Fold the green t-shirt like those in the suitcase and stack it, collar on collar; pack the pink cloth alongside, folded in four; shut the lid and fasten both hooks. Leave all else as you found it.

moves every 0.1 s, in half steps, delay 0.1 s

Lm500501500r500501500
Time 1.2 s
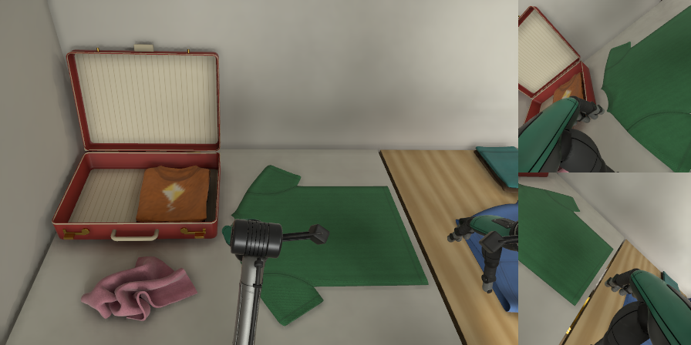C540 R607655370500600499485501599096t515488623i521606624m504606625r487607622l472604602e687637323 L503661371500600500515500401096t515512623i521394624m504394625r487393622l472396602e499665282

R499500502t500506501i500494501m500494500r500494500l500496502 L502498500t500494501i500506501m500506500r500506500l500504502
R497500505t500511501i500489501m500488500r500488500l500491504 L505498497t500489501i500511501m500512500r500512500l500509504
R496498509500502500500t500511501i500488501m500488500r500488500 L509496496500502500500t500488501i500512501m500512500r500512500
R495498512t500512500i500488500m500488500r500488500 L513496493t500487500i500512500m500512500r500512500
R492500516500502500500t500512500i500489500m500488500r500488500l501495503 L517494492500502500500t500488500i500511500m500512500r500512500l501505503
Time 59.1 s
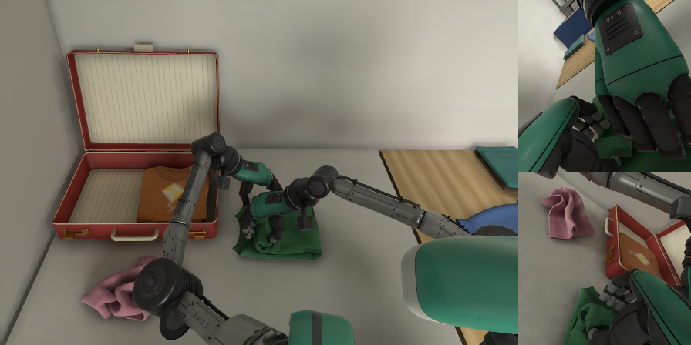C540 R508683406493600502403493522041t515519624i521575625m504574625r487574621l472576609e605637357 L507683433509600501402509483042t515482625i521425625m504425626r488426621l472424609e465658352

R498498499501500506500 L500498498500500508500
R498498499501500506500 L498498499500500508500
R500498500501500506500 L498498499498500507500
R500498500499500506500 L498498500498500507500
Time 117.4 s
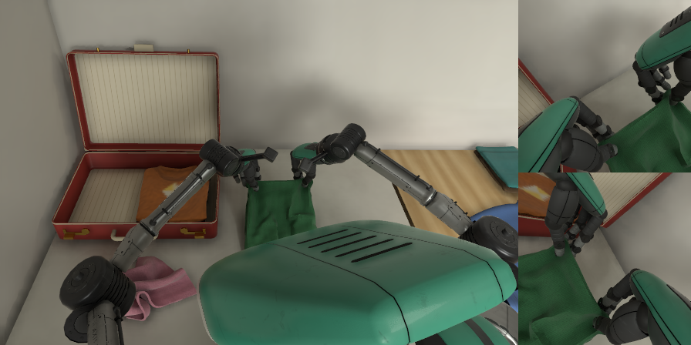C540 R533671443502600509439495579003t516535625i523553626m507553627r487548622l472549610e612645370 L504671440527596509490512401003t517466625i522447626m506447627r487452622l472451609e436653348

R501468479510500500500e516484490 L499468480510500500500
R501476485508500500500 L499476486508500500500
R500486492t505541479 L500486492
R501496496
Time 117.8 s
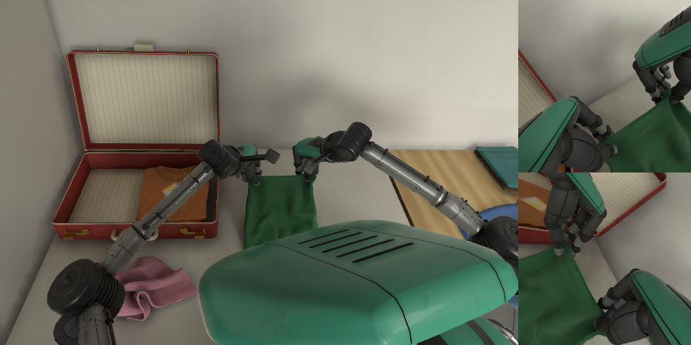C540 R534663440502599516440488579002t515535625i522553626m501551626r487547622l472549610e615642368 L504663436527595517491520403003t517466625i522447627m506447627r487452622l472451609e432653347

hold
hold
hold
hold
L500500498
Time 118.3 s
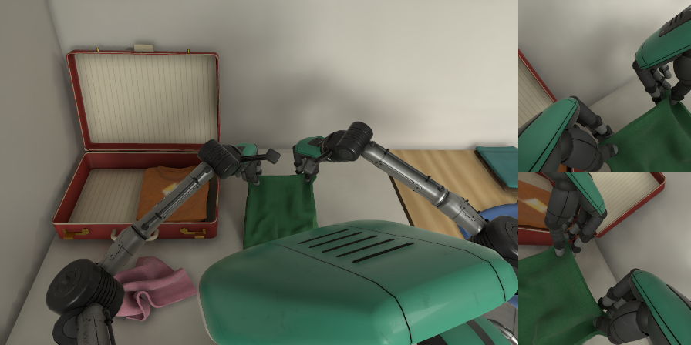C540 R534663439502599516440488579002t515535625i522553626m501551626r487547622l472549610e615642368 L504663436527595517490520403003t517466625i522447626m506447627r487452622l472451609e432653347

hold
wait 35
R501494496502500500500 L499494496502500500500
R502488491504500501500 L500488492
R503482489504500501500 L501482487504500501500
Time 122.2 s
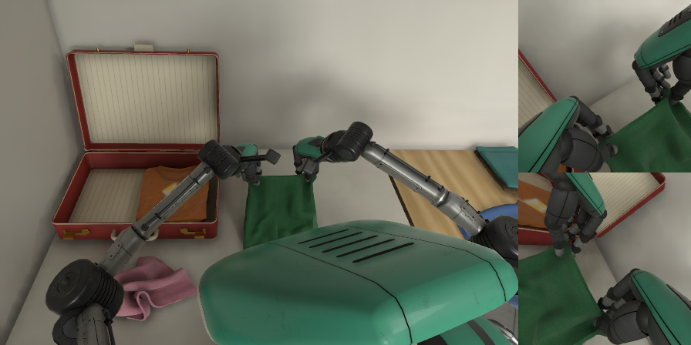C540 R534663439502599517440488579002t515535625i522553626m501551626r487547622l472549610e615642368 L504663435527595518490521403003t517466625i522447626m506447627r487452622l472451609e432653346

R503478487504500499500 L503478485506500501500
R502474483506500499500 L501474485506500501500
R502470483506500501500 L500470484506500501500
R502466481509500502500 L500466482506500501500
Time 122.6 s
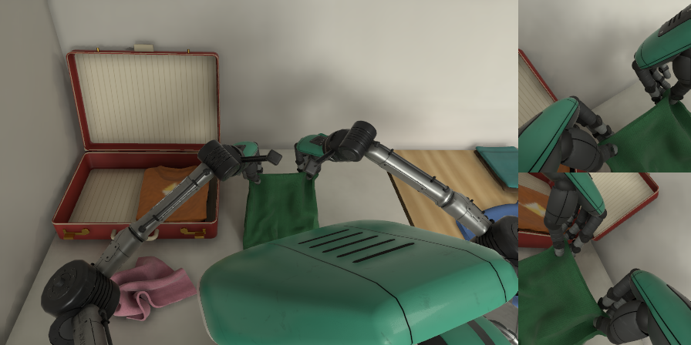C540 R534658436502598520440485578002t515535625i522553626m501551626r487547622l472549610e617641367 L504659433527594521490525404003t517465625i522447627m506447627r487452622l472451609e430652346

R502462481508500500500 L501464479508500500500
R502460481510500500500 L499460480511500502500e486484495
R500456482510500500500 L498458482511500502500
R498454484511500502500 L498456484511500502500
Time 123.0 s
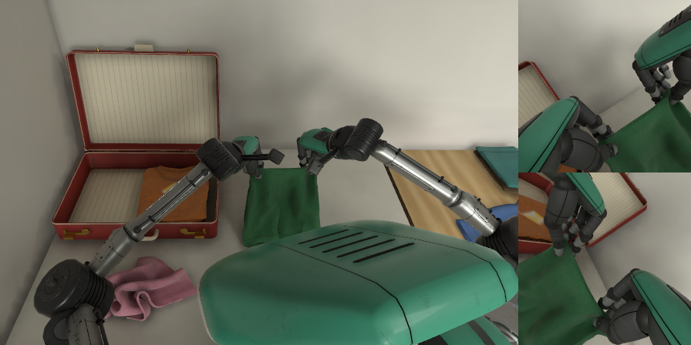C540 R534651433502596527440480577002t515535625i522553627m501551626r487547622l472549610e619639365 L504651429526593527490531405003t517465625i522447627m506447627r487452622l472451609e428650345

R499454486513498501500 L497456486512500499500
R498454490512500499500 L496456491512500499500
R495454495512500499500 L493454496513500501500
R487452499513500501500 L487452499513500501500
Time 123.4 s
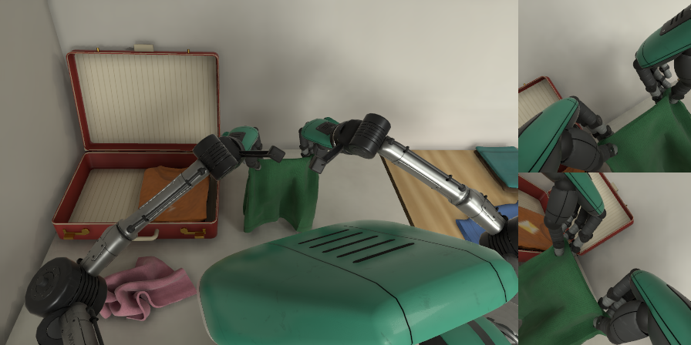C540 R534641430501594535440473575002t515536625i523553627m501551626r487547622l472549610e619637365 L504641427526590535490539408003t517465625i522447627m506447627r487452622l472451609e426648344

R480450503513500501500e488478509 L480452503513500501500
R473450507515500501500e477478516 L471452507513500501500
R467452508515500501500 L463452509515500501500
R461460509512500499500 L462458511514500499500e478488485
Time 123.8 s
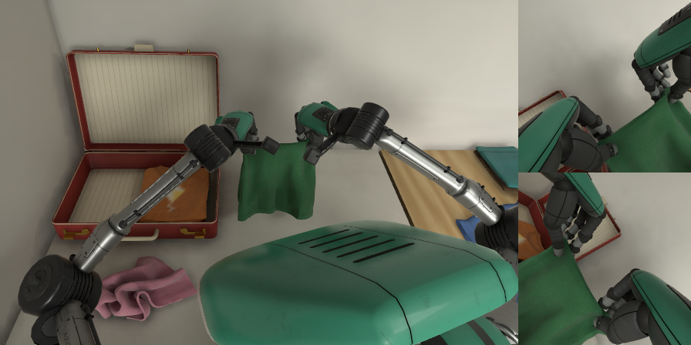C540 R530630431501590544440465572002t515536625i523553627m501551627r487547622l472549610e616633367 L500631428525587543490547412003t517465625i522447627m506447627r487452622l472451609e424645343

R460464512512500499500 L460464512512500499500
R460476512511500502500 L460478512510500500500
R460488512511500502500 L460488512508500500500
R458494514508500500500 L458496514508500500500
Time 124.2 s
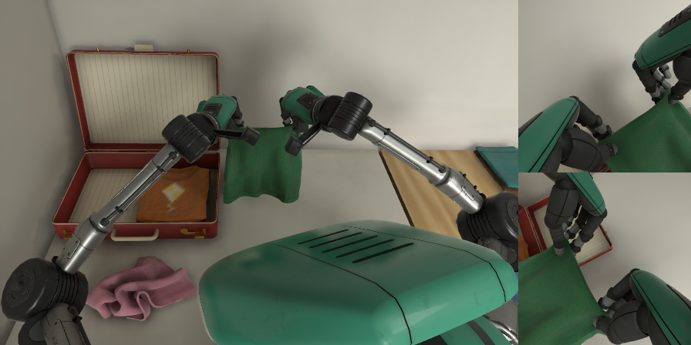C540 R521623434501586551440460569002t515536625i523553627m501552627r487547622l472549610e608630372 L491624431525582551490555417003t517465625i522447627m506447627r487452622l472451609e420643340

R458496514508500500500 L454496515508500500500
R456496515508500500500 L452496516506500501500
R454498513506500501500 L452496516506500501500
R452498516506500501500 L450498516506500501500
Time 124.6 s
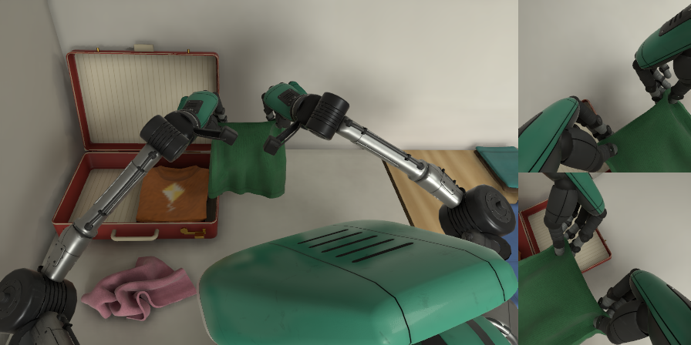C540 R512622437501583556440456566002t515536625i523553627m501552627r487547622l472549610e601629375 L482623434525580555489559420003t517465625i522447627m506447627r487452622l472451609e416645337

R451498518506500501500 L448498517506500501500
R449498518506500501500 L449498518506500499500
R449498518506500501500e457488508 L449498518506500499500
R449498520506500501500 L447498519
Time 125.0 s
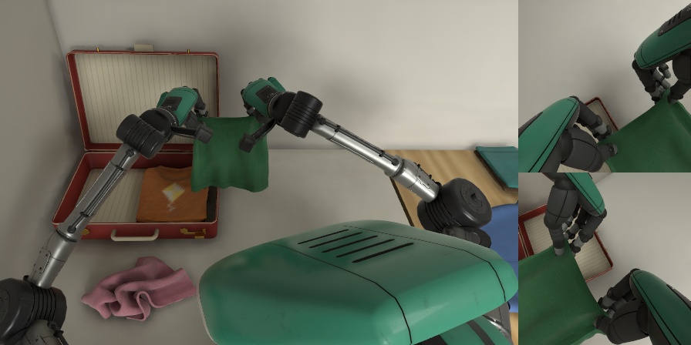C540 R501621441501581559440453565002t515536625i523553627m501552627r487547622l472549610e591628378 L471623438525577558489562422003t517465625i522447627m506447627r487452622l472451609e413646333

R449498520 L449496518504500501500
R451500520504498501500 L449500520504500501500
R452500522506498501500 L450498522506498501500
R452500522506500501500 L452498524506498499500
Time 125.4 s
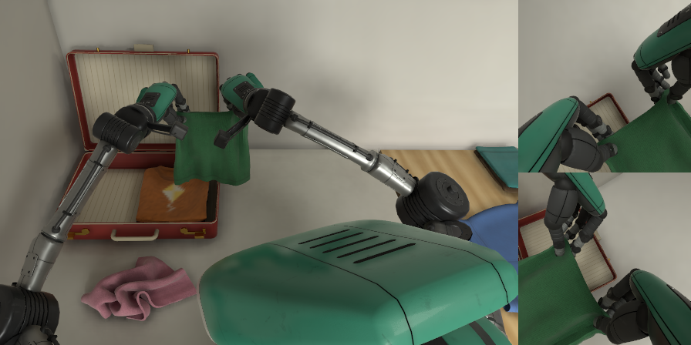C540 R490621446500579562440451563002t515536625i523553627m501552627r487547622l472549610e581626379 L460623442525576561489564424003t517465625i522447627m506447627r487452622l472451609e411646331

R454500523 L454500523504500499500
R456502523504500501500 L454502523504500499500e496494499
R459504524506500501500 L457502525504500501500
R459504526 L459502524504500501500
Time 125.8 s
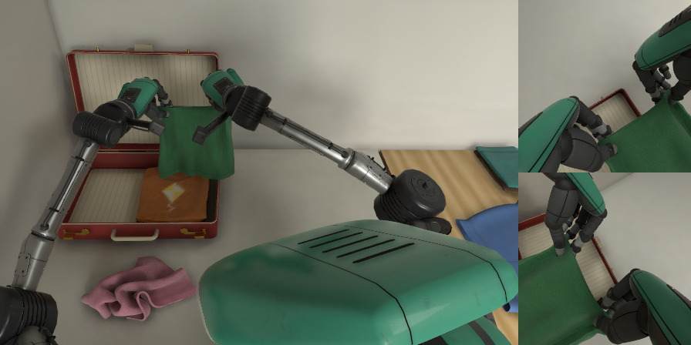C540 R480621451500577564440449562002t515536625i523553627m501552627r487547622l472549610e570626379 L450623448525574563489567426003t517465625i522447627m506447627r487452622l472451609e411646331

R461502528504500501500 L463502525
R467504524 L464504523504500499500
R470504522504500501500 L468502520
R472504519 L472504519504498499500
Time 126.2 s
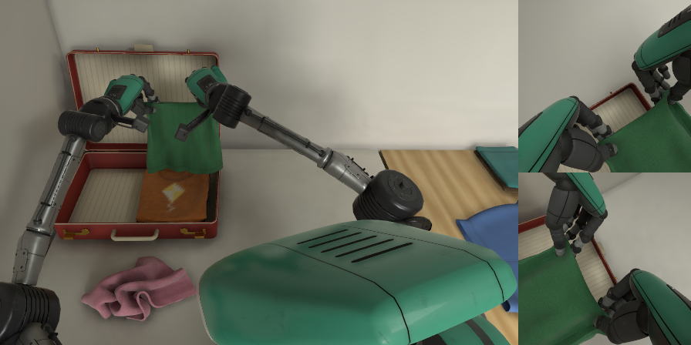C540 R472622456501575566440448561002t515536625i523553627m501552627r487547622l472549610e560626378 L442624453525572565489568428003t517465625i522447627m506447627r487452622l472451609e412646332

R475504516 L476502518
R481504515 L479504515
R485502514502498501500 L482502512502500501500
R488502511 L488502509
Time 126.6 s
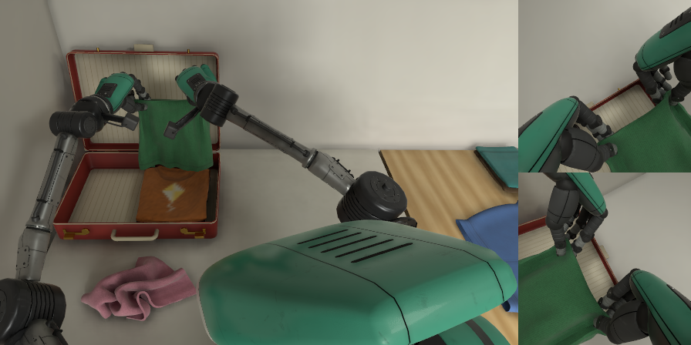C540 R466623460500575567440447560002t515536625i523553627m501552627r487547622l472549610e553625376 L436625457525571566490569429003t517465625i522447627m506447627r487452622l472451609e414646334

R492502508502500500500 L491500506
R497500503 L495500503
hold
hold
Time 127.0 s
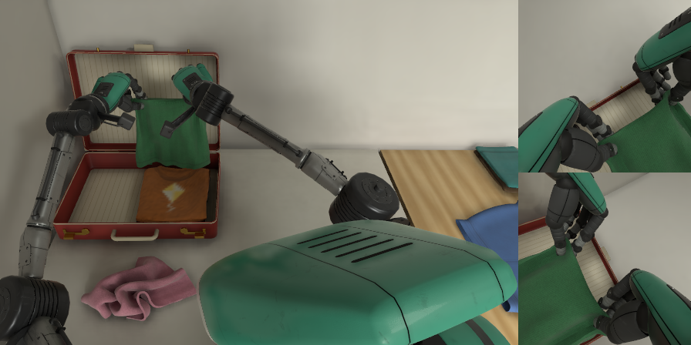C540 R464624462500574567440446559002t515536625i523553627m501552627r487547622l472549610e550625375 L434625459525571566489570429003t517465625i522447627m506447627r487452622l472451609e414645335

hold
hold
hold
hold
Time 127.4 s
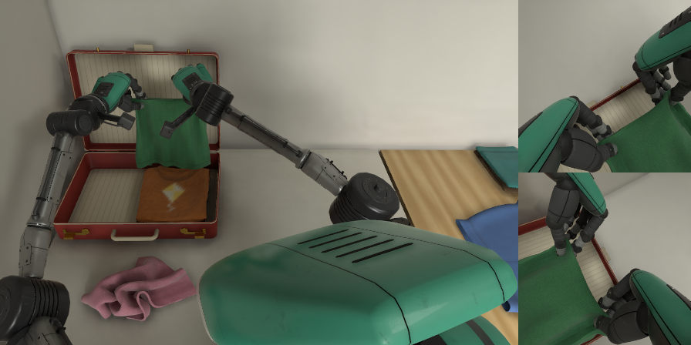C540 R464624462500574568440446559002t515536625i523553627m501552627r487547622l472549610e550625375 L434625459525571566489570429003t517465625i522447627m506447627r487452622l472451609e415645335

hold
hold
hold
hold
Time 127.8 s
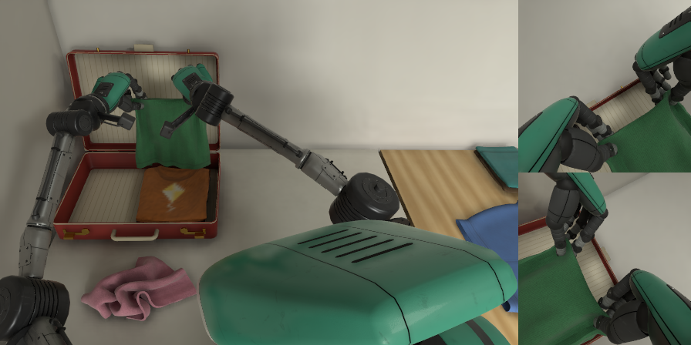C540 R464624462500574568440446559002t515536625i523553627m501552627r487547622l472549610e550625375 L434625459525571566489570429003t517465625i522447627m506447627r487452622l472451609e414645335

hold
hold
hold
hold
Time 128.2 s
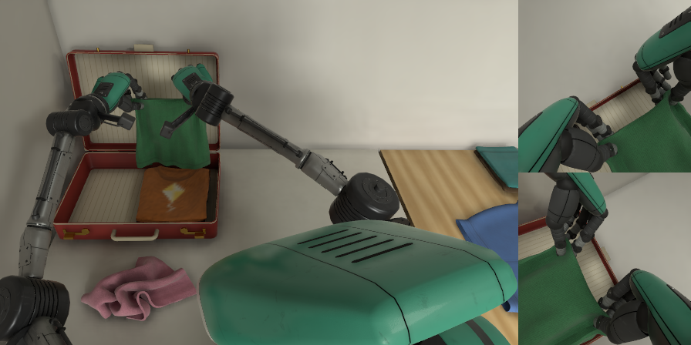C540 R464624462500574568440446559002t515536625i523553627m501552627r487547622l472549610e550625375 L434625459525571566489570429003t517465625i522447627m506447627r487452622l472451609e414645335

hold
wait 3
R501506504 L499506502
R500512508502500501500 L499512506502500500500
R499520513506500501500e503506503 L499522513506500501500
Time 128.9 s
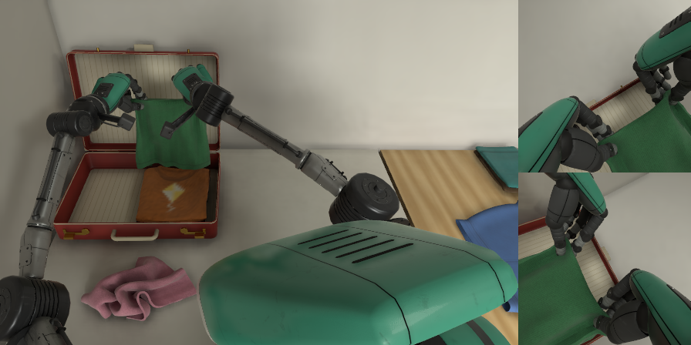C540 R464625462500574568440446559001t515536625i523553627m501552627r487547622l472549610e550625375 L434626459525571566489570429003t517465625i522447627m506447627r487452622l472451609e415646335

R500524516508500500500 L498526519508500500500
R500524518508500500500 L499524521508500500500
R501522522508500500500 L501520520508500500500
R501518522508500500500 L499518523510498500500
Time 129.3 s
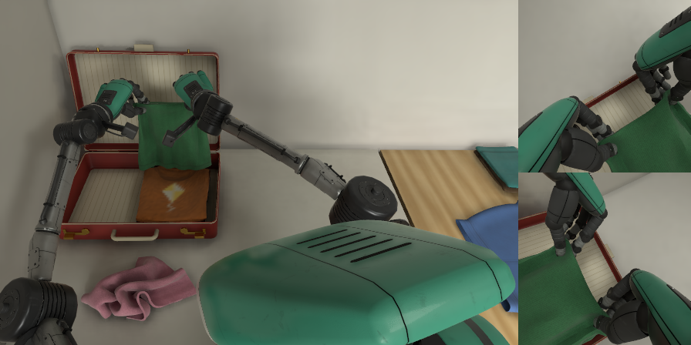C540 R464629466500570572440443556001t515536625i523553627m501552627r487547622l472549610e550627376 L434631463525567570489574433003t517465625i522447627m506447627r487452622l472451609e416649336

R499514523511500502500e495504497 L500514525510498500500
R500510525513500501500e491496498 L498512527511500502500
R500508527513500501500e490500494 L498508527513500501500
R502506524510500500500 L499506523510500500500
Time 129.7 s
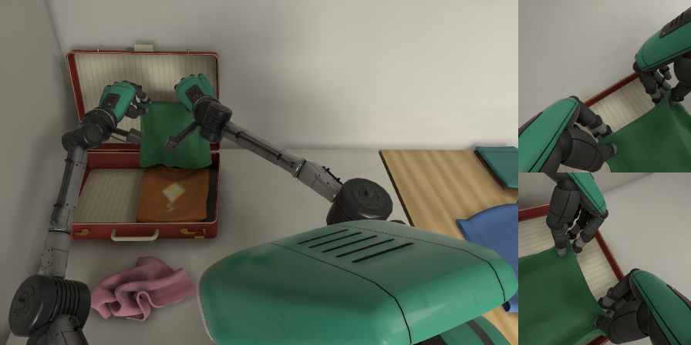C540 R463632471500564577441438552001t515536625i523554627m501552627r487547622l472549610e548628375 L433634469524562575488578439003t517465625i522446627m506447627r487452622l472451609e420651339

R500502516506500501500 L498500517508500500500
R500500508504500501500 L500500508
L500498502
hold
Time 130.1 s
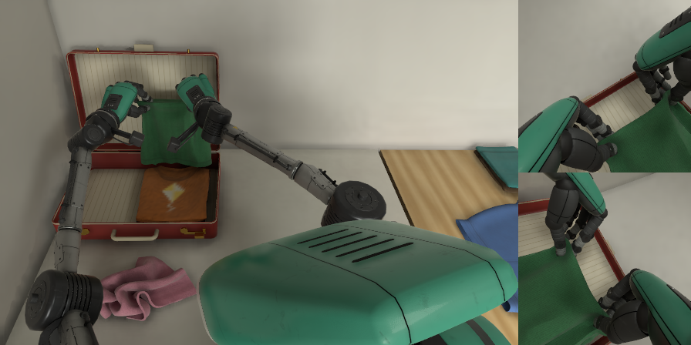C540 R463633475500561579441436549001t515536625i523554627m501552627r487547622l472549610e546629374 L433635472524559577488581442003t517465625i522446627m506447627r487452622l472451609e425652342

hold
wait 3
R501498498
hold
hold
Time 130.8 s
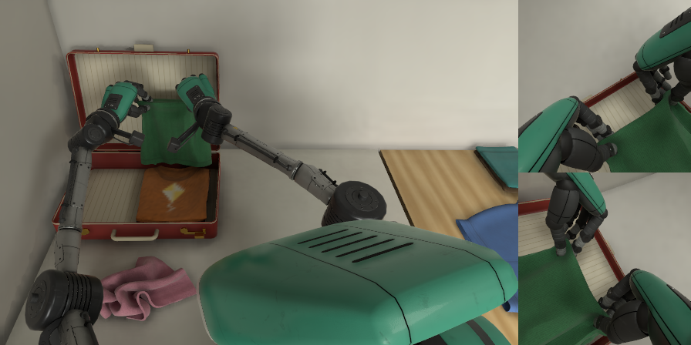C540 R463633475500561579441436549001t515536625i523554627m501552627r487547622l472549610e546629374 L433635472524559577488581442003t517465625i522446627m506446627r487452622l472451609e425652342

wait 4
R502508475489500498500 L500506473492500500500
R502518450479500499500 L502516448479500499500
R502522438475500500500 L501522436473500498500
R502524440473500498500 L503526436473500498500e447494451
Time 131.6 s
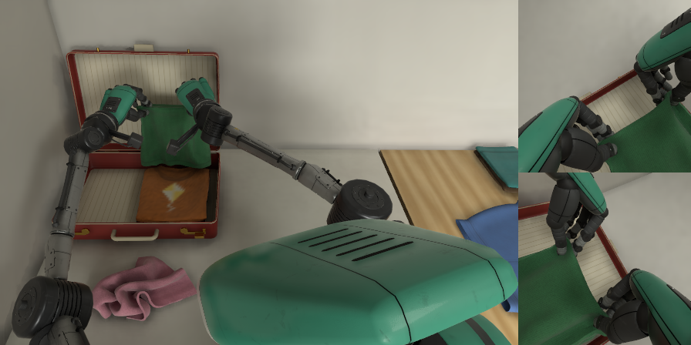C540 R464635470500566575441440553001t515536625i523554627m501552627r487547622l472549610e550629376 L433637467524564573489577437003t517465625i522446627m506447627r487452622l472451609e419652338

R504528441471500499500 L502528440473500500500
R503530444473500498500e522498505 L502530442471500501500
R503534446473500498500 L503532444471500499500
R504536448473500498500 L503536444473500498500
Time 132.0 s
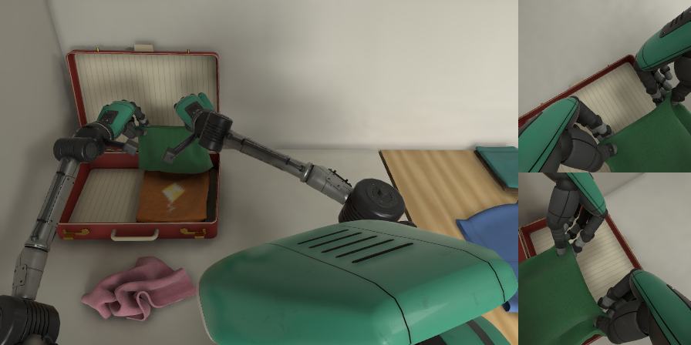C540 R464642457500580560440452564001t515536625i523553627m501552627r487547622l472549610e555630378 L434643454524576560489563423003t517465625i522447627m506447627r487452622l472451609e410651328

R502540448473498498500 L501540446473502498500
R500542451475500498500 L500542449473502498500
R501546454475500500500 L501544452473500500500
R502546456475500500500 L501548454475500500500
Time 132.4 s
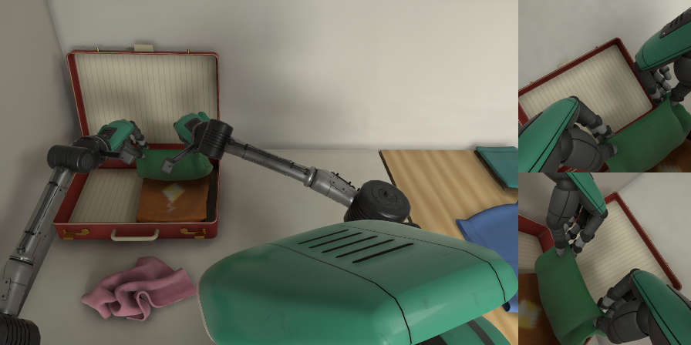C540 R465651445501590545440465572001t515536625i523553627m501551626r487547622l472549610e558632378 L435651442526586545490548413003t517465625i522447627m506447627r487452622l472451609e405651322

R502548458475500498500 L502550456475500500500
R503552460477500497500m504486493e504516501 L502552458475502500500
R501554463477500499500e506516501 L501552461475502500500
R501554463477500499500 L501554461475500500500
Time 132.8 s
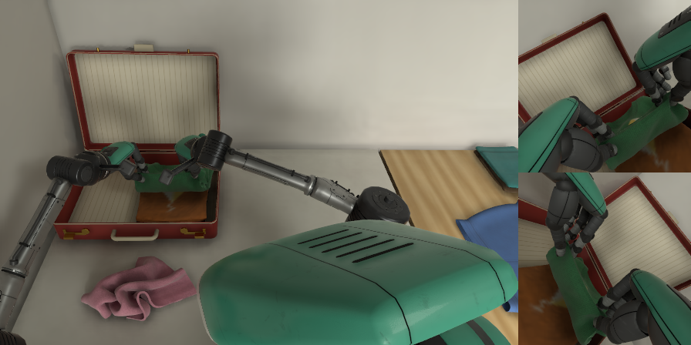C540 R465662435502596528439479577001t515536625i522553627m502551626r487547622l472549610e559637379 L435662432526592529490533406003t517465625i522447626m506447627r487452622l472451609e403652317

R502554465477500499500 L501552463475500500500
R503552468477500499500 L500550467477500499500
R501532479485500499500 L501532479485500499500t504458478
R500510492
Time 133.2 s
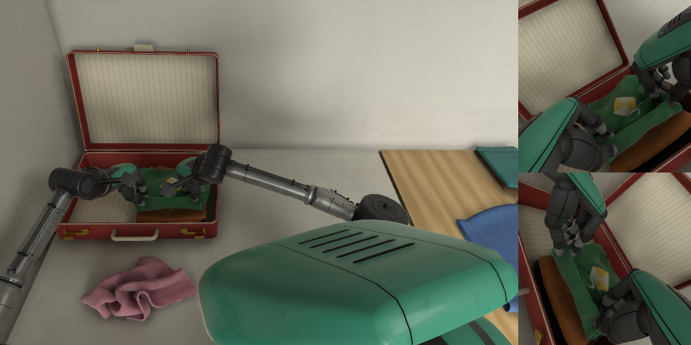C540 R465674427502599512440492579001t516535625i523553626m503551627r487547622l472549610e560642379 L435673424527595513490516402003t517466625i522448626m506447627r487452622l472451609e401653314

hold
hold
R501502498 L500502500
R501502496498500499500 L500504500498500499500
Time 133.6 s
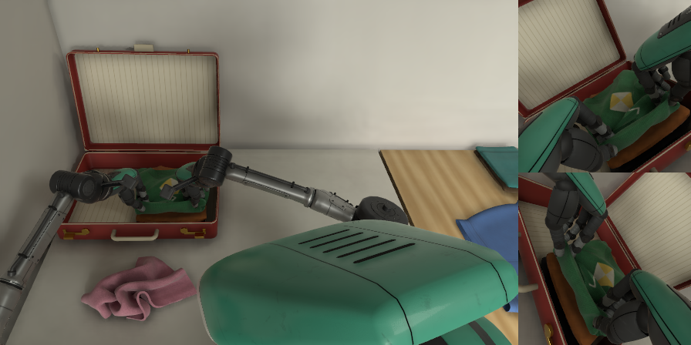C540 R465675426502599510440493579001t516535625i523553626m503551627r487547622l472549610e560642379 L436675423527596511490514401004t517466625i522448626m506447627r487452622l472451609e401653314

R502502493496500499500 L500506502496500499500
R502502491 L500506502
R502502489496500501500 L500508502496500501500
R502502489 L500508502494500501500
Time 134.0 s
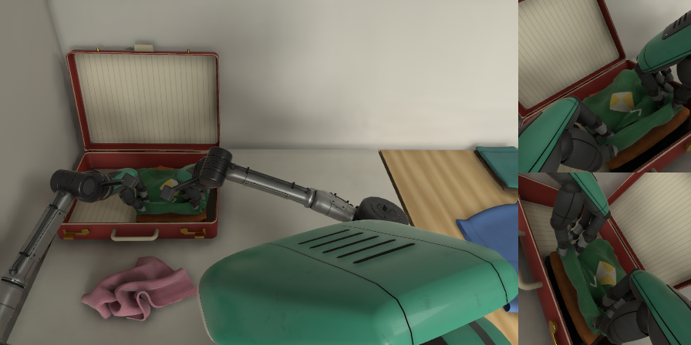C540 R466675425503600508440495579001t516535625i523553627m503551627r487547622l472549610e560643379 L436675423527596510490513401004t517466625i522448626m506447627r487452622l472451609e402653314

R502504491496500499500 L500508502
R502504491 L501510504496500499500
R500502492496498499500 L499510502496500499500
R501502494 L499510502
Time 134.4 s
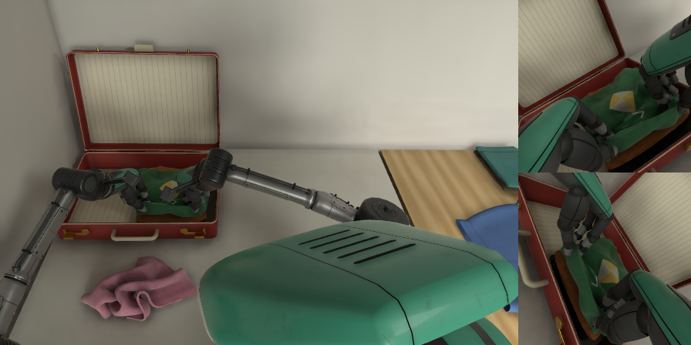C540 R466676422503600506440497580001t516535625i523553627m503551626r487547622l472549610e561643379 L436676423527596507490510401003t517467625i522448626m506448626r487452622l472451609e403653316

hold
R501502498
hold
hold
R500502500
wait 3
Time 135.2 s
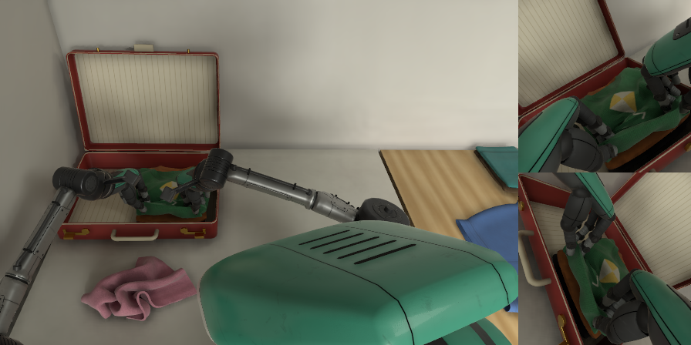C540 R466676422503600505439498579001t516535625i523553627m503550626r487547622l472549610e561643379 L436676424527596507490510401003t517467625i522448626m506448626r487452622l472451609e403653317

Rt504540480 L498506500t504458479i496524488m499514493
R500500500498500500500t503529487i497483492m501495495r500505500l499505500 L498504500496500501500t502469486i498514493m498507495r500495501l499495501
R500498502t500506497i498502499m501510500r500513501l498515501 L499504502t500492496i499496499m499492499r500489501l499488501
R500498502t499489500i499515500m501516500r500522500l499522500 L499502502t499509499i499484500m501481500r500480500l500481501
R498496500498500499500t499485500i498516499m501513499r500519501l501516500 L499500502498500499500t499511499i497482499m501484499l501481500
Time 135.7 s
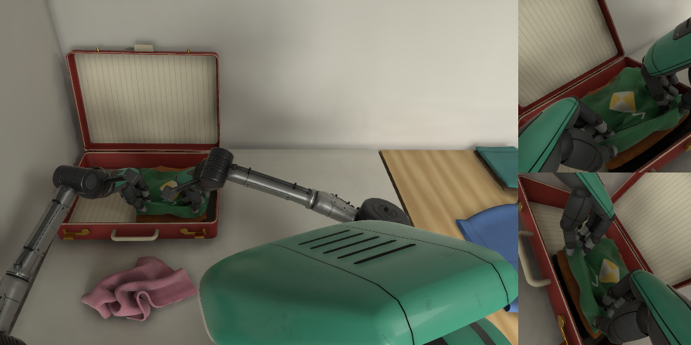C540 R466676422502600504439498579003t516537624i522556627m503554626r487552622l471554610e561643379 L436676424527596505490508401005t516467625i524446626m503446625r487447622l471446610e403653317

R498496500t499483501i499515498m501514499r500510499l501508499 L499498502t498513500i498484498m501486499r501491499l501488499
R500496502498500500500t500493500m500507499r500504499l501505499 L500494502i498489498m501494499r501494500
R500496502t500499500i500501499m500504500 L502492501498500500500t500501501i499496500m500499501l500498499
R500496502498500500500 Lt500498500i500502501
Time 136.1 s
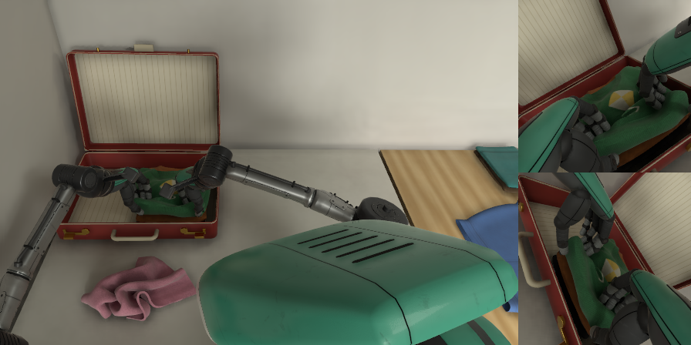C540 R466675422503600503439500579035t515521625i521573625m504571625r487569622l472570609e560643379 L436676424527596504490507401036t515479624i520427624m505428624r488432622l472428609e403653318

R498496500 L500496502t501491499i501501501m499500500r499500500l500501500
R500496500t500501500i500499501 L498496500t501484497i501505500m500502499r500502500
R500496500 L500494500498500500500t502481496i500506499m500503499l500502500
R500498502498500500500 Lt501488497r500502500
